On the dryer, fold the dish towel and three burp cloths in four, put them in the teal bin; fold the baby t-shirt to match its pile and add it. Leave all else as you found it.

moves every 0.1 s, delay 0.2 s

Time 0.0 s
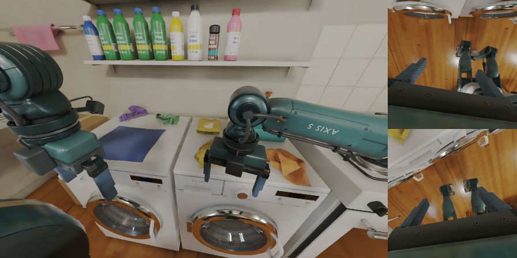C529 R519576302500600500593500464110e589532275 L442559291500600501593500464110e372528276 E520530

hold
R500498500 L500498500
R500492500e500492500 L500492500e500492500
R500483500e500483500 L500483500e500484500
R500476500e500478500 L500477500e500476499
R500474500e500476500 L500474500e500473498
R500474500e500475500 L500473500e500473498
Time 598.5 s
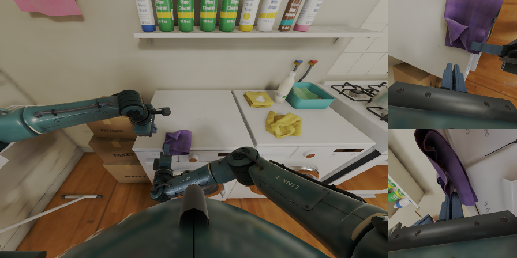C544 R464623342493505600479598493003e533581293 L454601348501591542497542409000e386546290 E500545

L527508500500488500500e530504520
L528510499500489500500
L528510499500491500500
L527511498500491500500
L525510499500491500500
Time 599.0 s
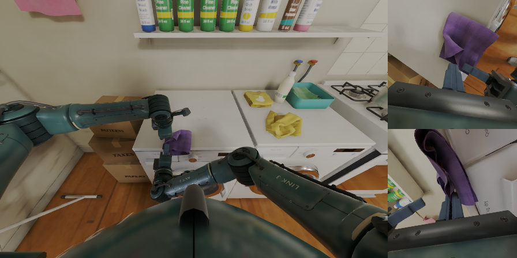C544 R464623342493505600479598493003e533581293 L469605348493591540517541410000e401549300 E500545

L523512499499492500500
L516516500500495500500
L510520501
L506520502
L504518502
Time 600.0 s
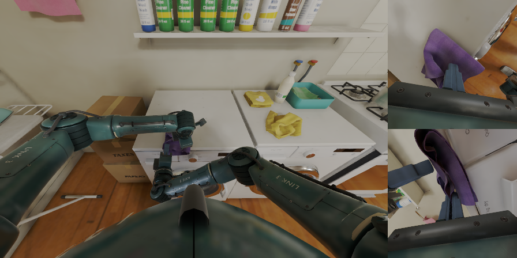C544 R464623342493505600479598493003e533581293 L482621348487591539528541413000e418559305 E500545

hold
L498500502
L496500504
L494501505
L493501506e496496500
L492501508499500500500
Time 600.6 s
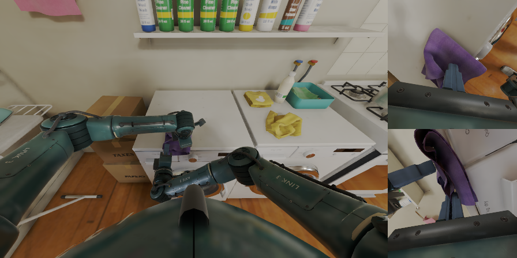C544 R464623342493505600479598493003e533581293 L481621349488591539528541413000e418559305 E500545

L491501509
L490501510
L489500511
L489500512
L489500512
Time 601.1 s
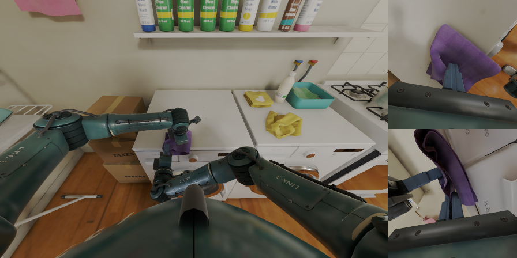C544 R464622342493505600479598493003e533581293 L476621354488592538528540413000e415558305 E500545

L488500512
L487500512
L488500511
L490500511
L491500510
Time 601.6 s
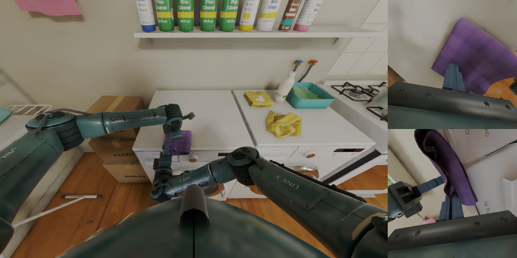C544 R464622342493505600479598493003e533581293 L471621359488592538528540413000e413557304 E500545

L491500510
L492500509
L493500507
L494500506
L495500505
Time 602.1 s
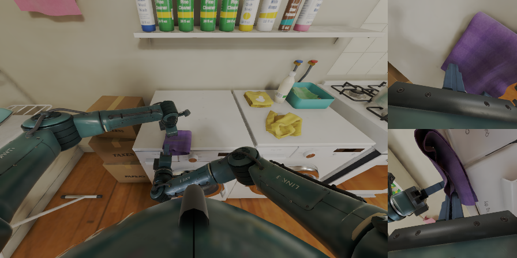C544 R464622342493505600479598493003e533581293 L465621365488592538528540413000e411557303 E500545

hold
L499500501
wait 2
L503498498500502500500
L505496496500505500500
R500501499 L507494495500508500500
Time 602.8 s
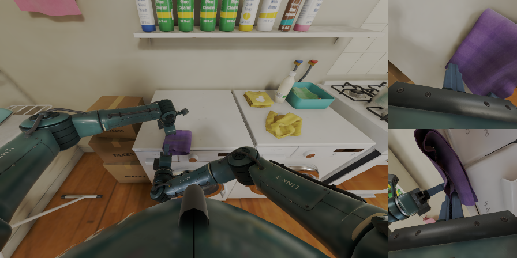C544 R464622342493505600479598493003e533581293 L464621367488592538528540413000e411557303 E500545

R500501498 L509494493500509500500
R500501498 L512495491500510500500
R500501498 L514498489500511500500
R500502498 L515501488500511500500e499497500
L515503488500510499500
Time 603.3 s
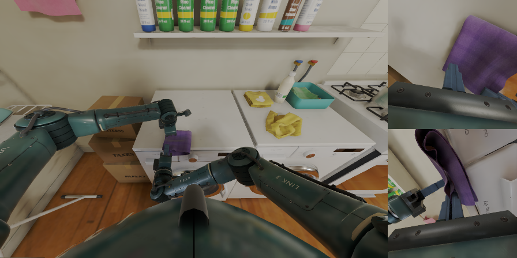C544 R464623342493505600479598494003e533582293 L468619363493591540516540410000e409556303 E500545

R500502498 L514503489500508499500
L511504491500506500500
L506502495500504500500
hold
L500500500
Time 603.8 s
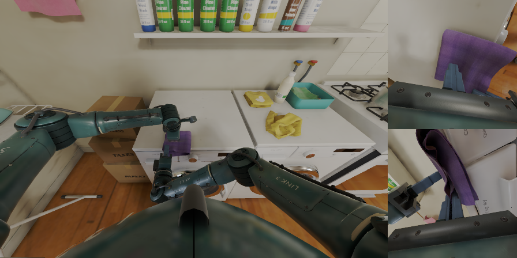C544 R464623341493505600479598494003e533582293 L475620358500591541502541409000e409556303 E500545

hold
L500501501
L500502501
L500504500
L500505500
L500506500
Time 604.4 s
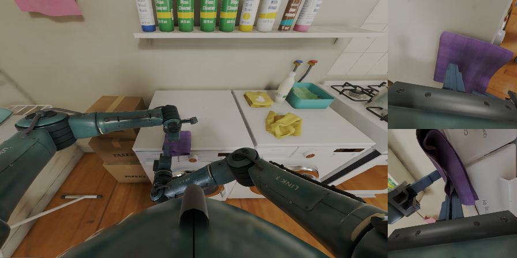C544 R464623341493505600479598494003e533582293 L476620357501591541500541409000e409556303 E500545

L500505500
L500505500
L500505501
L500505501
L500505500
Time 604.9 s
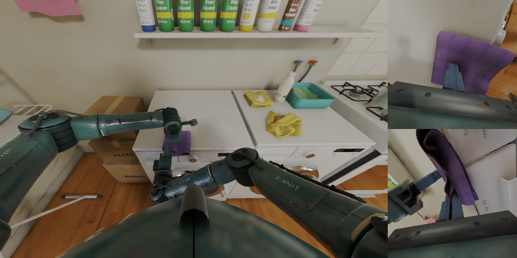C544 R464623341493505600479598494003e533582293 L476623357501591541500541409000e410557303 E500545

L500505500
hold
R500500500500500500500 L500500500
hold
hold
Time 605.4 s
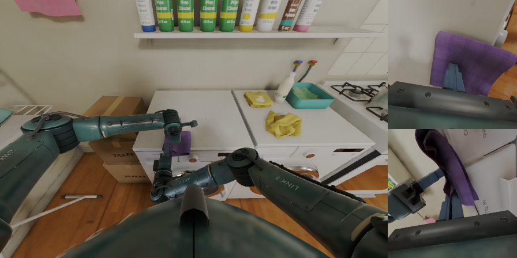C544 R464623341493505600479598494003e533582293 L476625358501591541500541409000e410558303 E500545

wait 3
R500498501500500500515
R500496500
R500496500
hold
hold
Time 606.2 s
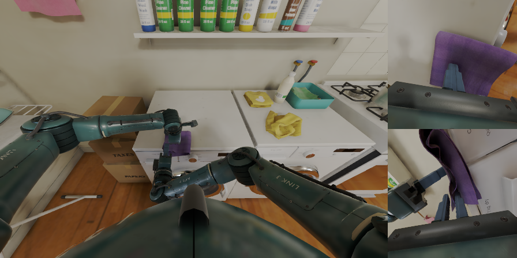C544 R464621341493504600479598495017e533582293 L476624357501591541500541409000e410558303 E500545

R500502493
R499502487
R499501483
R500499483500500500503e502506496
R500500483e502507495
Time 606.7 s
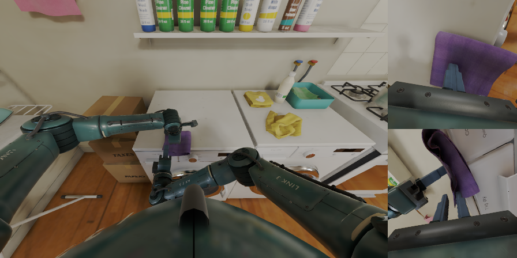C544 R464622338493505600479598494018e533582293 L476624357501591541500541409000e410558303 E500545

R501500485e501506496
R500500491
hold
hold
R500500500
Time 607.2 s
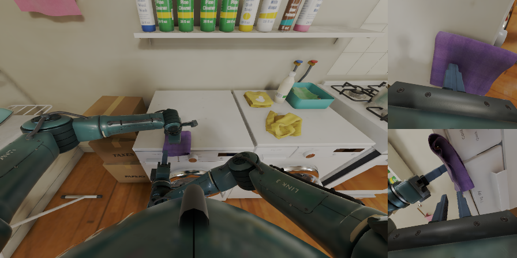C544 R464621331493505600479598494021e533585291 L476624357501591541500541409000e410558303 E500545

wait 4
R500500500500500502500
R501500500500500505500e504506497
R501501500500501507500
R501501500500501508500
R500500500500500509500
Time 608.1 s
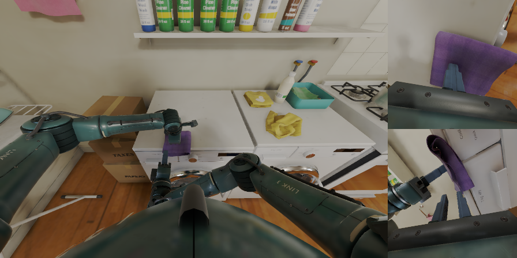C544 R464621331493504600475597494021e534585290 L476624357501591541500541409000e410558303 E500545

R501500500500500510503
R502501499500501511500
R502501499500501511500
R502501500500501512500
R502501500500501513503
